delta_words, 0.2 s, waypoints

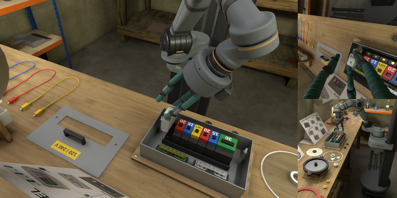R 70 418 444, -45 86 23, 79 27 54, 51. Camera 1401, 2 66 75, 100 -3 0

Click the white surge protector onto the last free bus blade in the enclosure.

R down 24 near 1 tipaway 1 ccw 2 close 10
